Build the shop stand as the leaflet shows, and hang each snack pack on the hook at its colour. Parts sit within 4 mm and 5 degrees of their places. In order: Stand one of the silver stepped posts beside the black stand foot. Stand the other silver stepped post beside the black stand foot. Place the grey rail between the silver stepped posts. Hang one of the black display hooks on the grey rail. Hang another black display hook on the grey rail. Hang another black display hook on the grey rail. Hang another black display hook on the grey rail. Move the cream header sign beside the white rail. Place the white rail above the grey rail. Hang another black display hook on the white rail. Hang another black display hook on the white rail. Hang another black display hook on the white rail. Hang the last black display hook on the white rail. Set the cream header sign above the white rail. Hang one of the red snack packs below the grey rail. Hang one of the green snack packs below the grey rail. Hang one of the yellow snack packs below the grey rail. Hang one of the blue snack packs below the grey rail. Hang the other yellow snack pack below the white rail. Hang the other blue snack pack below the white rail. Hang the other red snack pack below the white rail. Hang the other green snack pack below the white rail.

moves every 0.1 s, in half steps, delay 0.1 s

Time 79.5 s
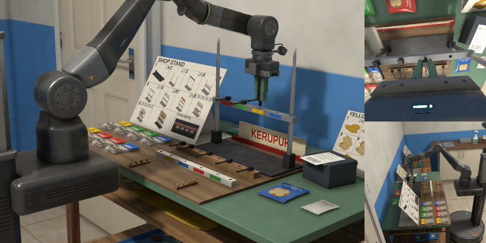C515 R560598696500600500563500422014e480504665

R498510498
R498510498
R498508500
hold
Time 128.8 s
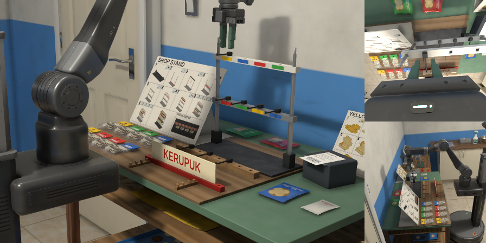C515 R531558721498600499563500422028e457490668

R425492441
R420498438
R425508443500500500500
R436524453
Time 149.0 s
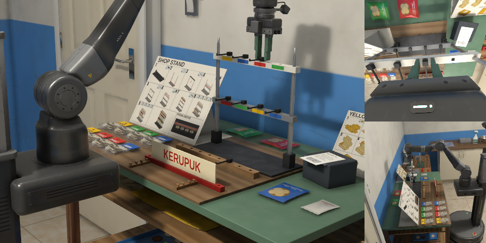C515 R560564696500600501563500422028e475498661

R474464480
R456470466
R438482451
R426490439
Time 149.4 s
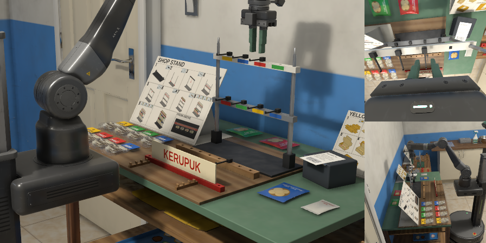C515 R554558690500600501563500422028e469492657

R422498437
R427510441
R438524449
R459548464
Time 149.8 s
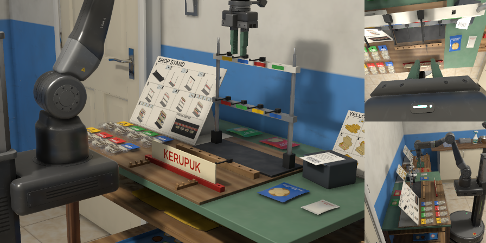C515 R538559677500600501563500422028e454481647

R477572479
R491590491
R497598495
R498602498498500500500
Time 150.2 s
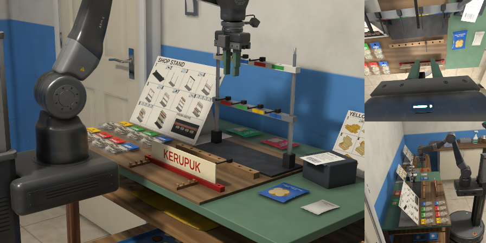C515 R534576673500600501563501422028e452480645

R498602498
R498604498
R500602498
R500602498
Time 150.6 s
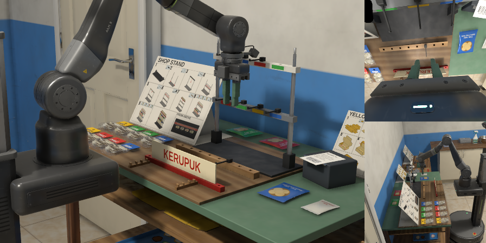C515 R534599673500600500563500422028e461485650

R498602498
R499600496
R500594498
R498582498
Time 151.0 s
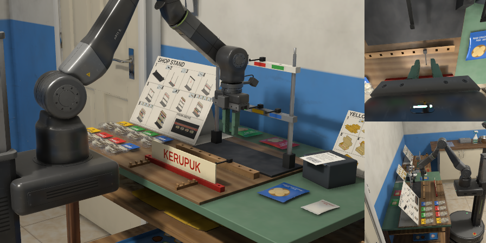C515 R534622672500600500563500422028e472494656

R498564498
R498540498
R498520500
R498508500500500500500
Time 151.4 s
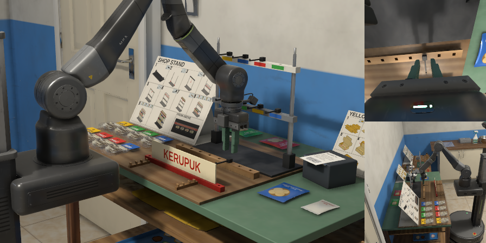C515 R534635672500600500563500422028e480502660

hold
hold
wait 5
R498504502
R498514502
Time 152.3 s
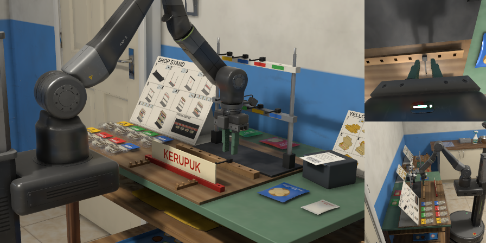C515 R535635672500600500563500422028e480502660

R498526502
R498532500
R498526500
R498516500
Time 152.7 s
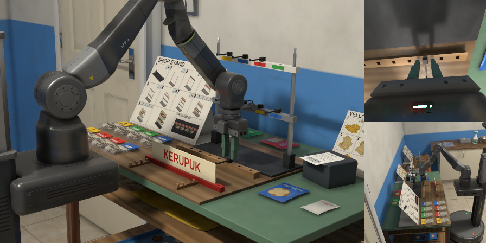C515 R534640673500600500563500422028e483506662

R498506500
hold
R498498500500500500472
hold
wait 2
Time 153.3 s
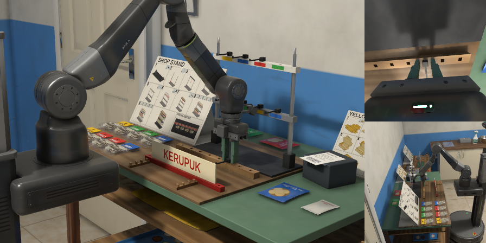C515 R534643673499600500563500422028e484507663

hold
hold
hold
hold
R498490500
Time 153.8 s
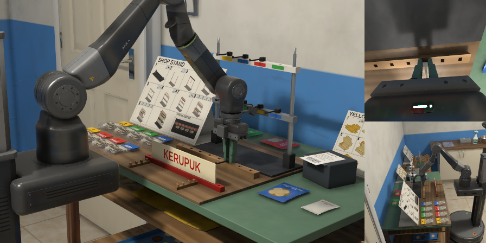C515 R534643673499600500563500422014e484507663

R498478500
R498462498
R498446498
R501428494
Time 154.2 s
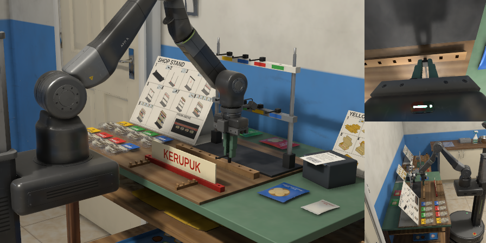C515 R534635672500600500563500422014e480502660

R501416492
R504404488
R504398486
R504394484
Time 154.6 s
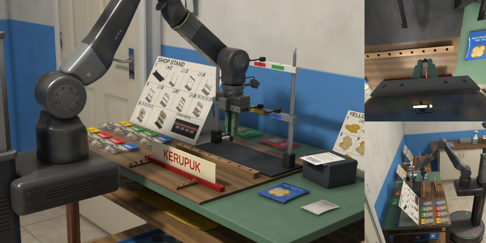C515 R535615670500600500563500422014e471492654

R504394484500500500500
R504394484
R504396484
R508396487
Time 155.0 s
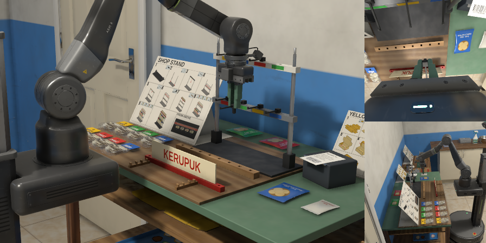C515 R537594667500600500563500422014e463485648

R512400489
R526410502
R544424514
R563438527
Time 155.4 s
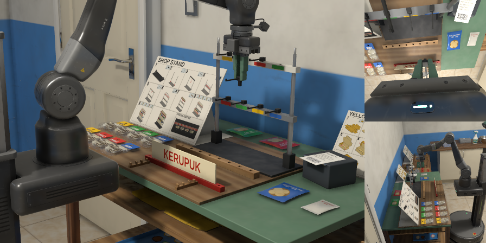C515 R543571667500600500563500422014e459482645

R576448537
R583454542
R583456542500500498500
R577462539
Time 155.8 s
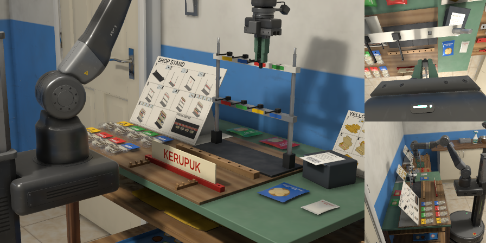C515 R559562674499600499563500422014e468489649

R566470533
R547488525
R526504514
R509512507
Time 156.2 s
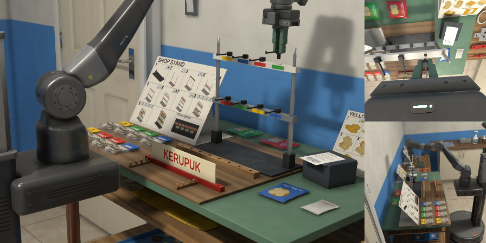C515 R572557681500600500563500422014e483502656

R500510502
hold
hold
R498500500
hold
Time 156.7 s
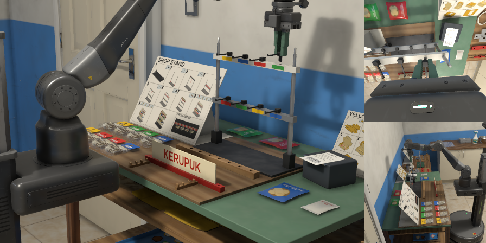C515 R572559681500600500563500422014e483503656

hold
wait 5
R496498501
hold
hold
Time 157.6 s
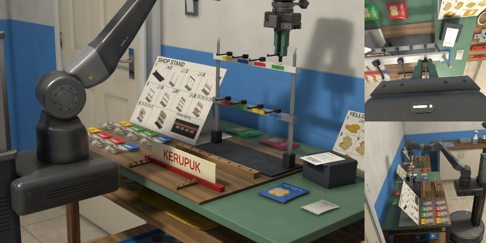C515 R572559681500600500563500422014e483503656

hold
R498500500
R498502500502500500500
R498508500
R496510499
R496510499
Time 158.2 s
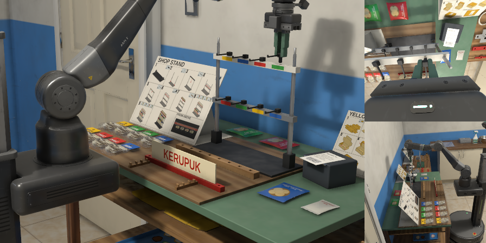C515 R572561681500600501563501422014e483503656

R496506499
R498504500
hold
hold
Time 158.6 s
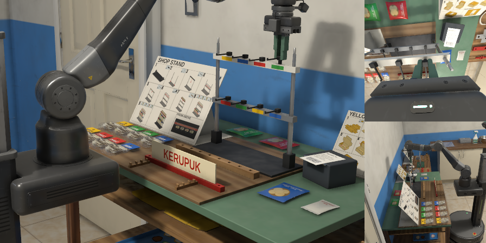C515 R572562681500600501563500422014e483503656

hold
R496500499
R496504499
R498508500
R498510500
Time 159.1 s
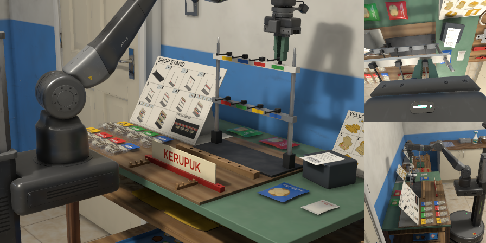C515 R572563681500600501563500422014e483503656

R496510499
R496506499500500500514
hold
hold
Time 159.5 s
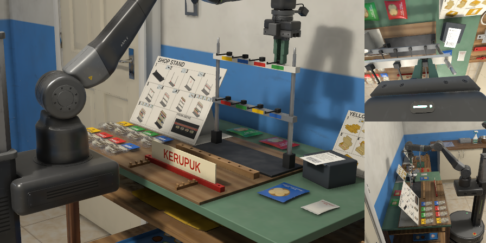C515 R572565681500600500563501422014e483503656

hold
hold
hold
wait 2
R498490500
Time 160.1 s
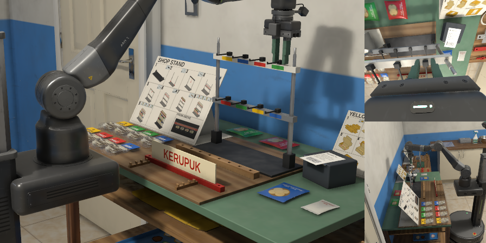C515 R572565681500600500563501422028e483503656

R496478499500498500494
R486468496500496500500
R473464492500490500500
R451470487500482500500
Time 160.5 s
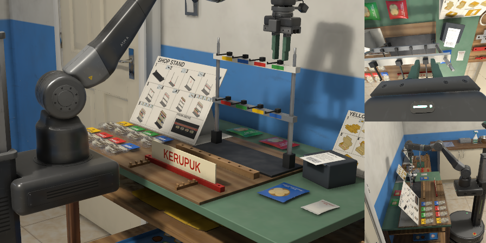C515 R571560681500600500565501424028e480500655

R432482480500474500500
R421490475500470500500
R415496474500468500500
R415498474500466500500
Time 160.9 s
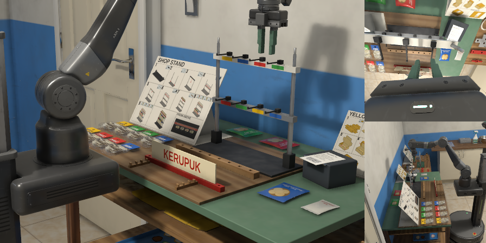C515 R556557676500600501579501439022e466487649

R415500474498466500500
R417506474498466500500
R422516477500464502500
R432536479500464502500
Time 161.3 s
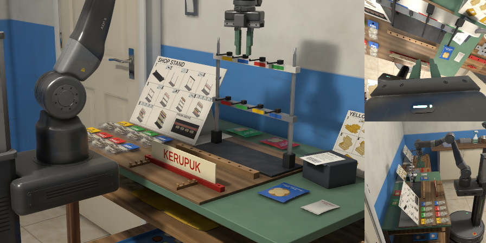C515 R538558671500600500592500462022e451478643

R442554482500466500500
R448566485500466500500
R450574485500464500500
R452576485500464500500
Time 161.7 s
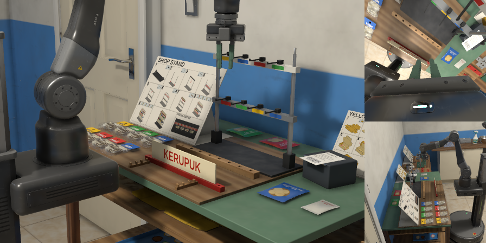C515 R527569668500600500599500484022e445476640

R452576485500464500500
R452576485500464500500
R452578483500464500500
R452578483500464500500
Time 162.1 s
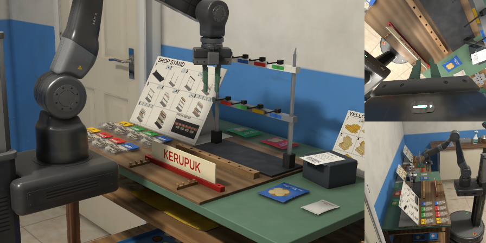C515 R517586664500600500599500512022e444476641

R452576485500464500500
R452576485500464500500
R452576485500464498500
R454576485500466498500
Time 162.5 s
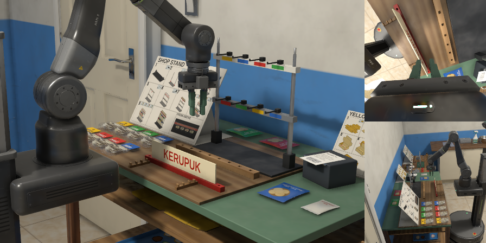C515 R507604661500600500592500539022e447477643

R458572486500468500500
R465564489500474500500
R475554492500482500500
R486536496500490500500
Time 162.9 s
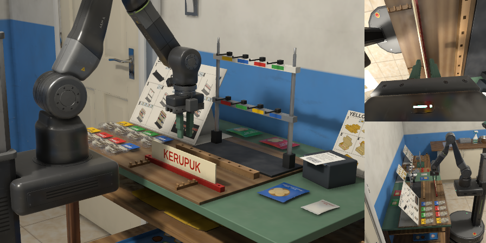C515 R498620658500600500580500560022e453481649

R494520497
hold
hold
hold
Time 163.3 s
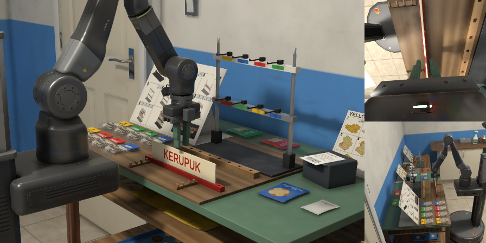C515 R496626658500600500577500563022e457483651

hold
hold
R500500500
hold
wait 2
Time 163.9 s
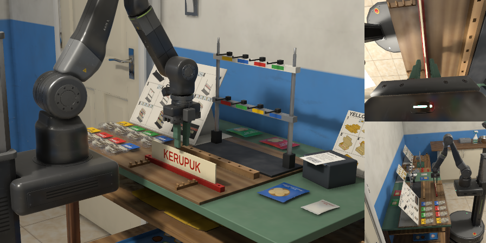C515 R496626658500600500577500563022e457483651

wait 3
R500504500
R500510500
R500524498
R498536498
R498546500
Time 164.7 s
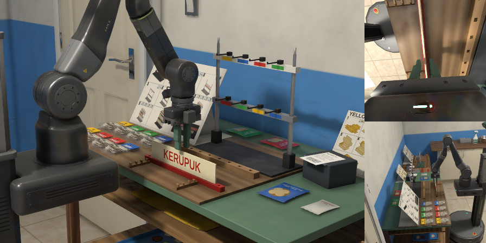C515 R497628658500600500577500563022e460485653

R498550500
R498548500
R498540500
R498526500
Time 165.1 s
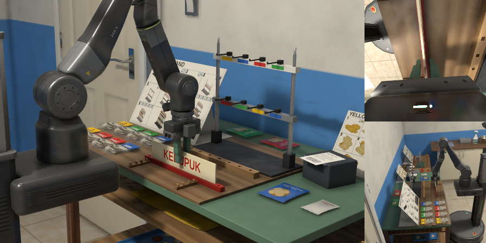C515 R497639658500600500577500563022e468492659

R498514498
hold
hold
R498498500500500500493
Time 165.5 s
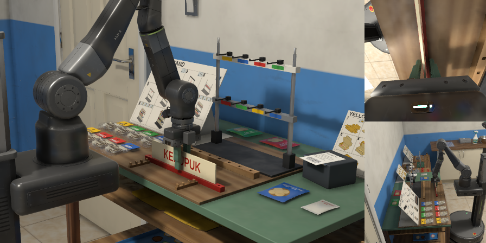C515 R497643658500600500577500563022e472496661

hold
hold
R498498500500500498494
hold
R498500498500500500497
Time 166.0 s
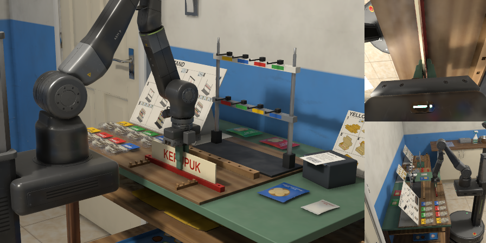C515 R496643658500600500577500563008e471495661

hold
R500500500500500500497
hold
hold
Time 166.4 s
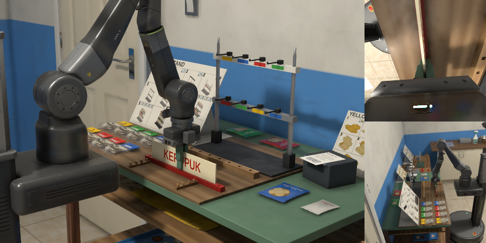C515 R497643658500600500577500563004e471495661

R498500498500500500504
hold
hold
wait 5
R498492500
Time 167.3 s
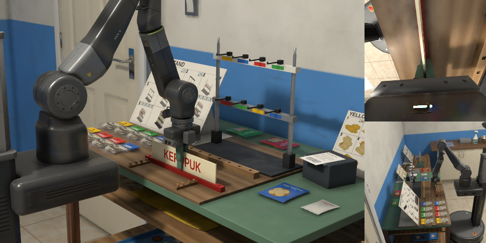C515 R497643658500600500577500563004e471495661

R500480502
R503460505
R509444507
R520428517
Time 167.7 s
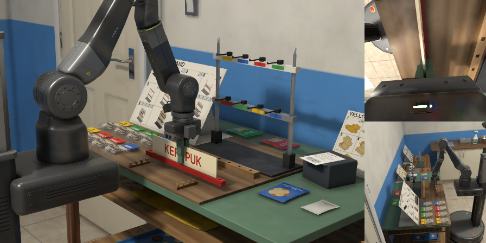C515 R497637658500600500577500563004e468492659

R533418527
R540412532
R544410534502500500500
R545410537
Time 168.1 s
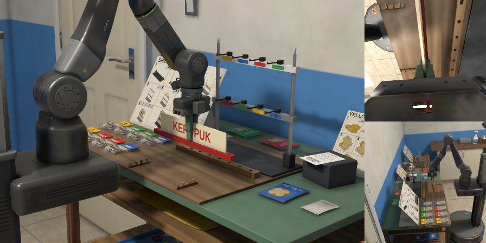C515 R506617666500600500577500563004e455482650

R545410537
R543410536
R543410536
R545410537500500502500
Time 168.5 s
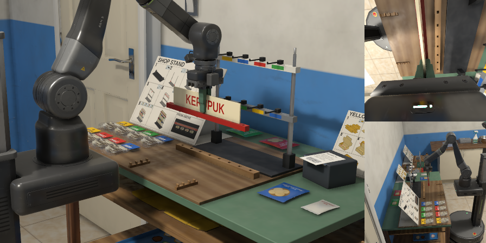C515 R516597674500600501578500563004e450479647

R545408537
R545408537502500500500
R543410536
R544410534
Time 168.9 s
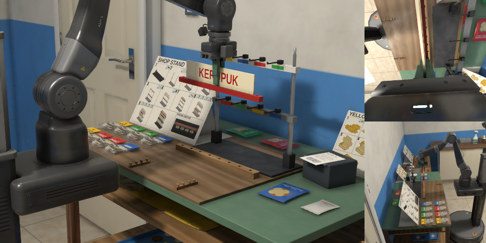C515 R525579681499600501578500563004e449479647

R546410535
R545410537
R543410536
R545412537502500500500
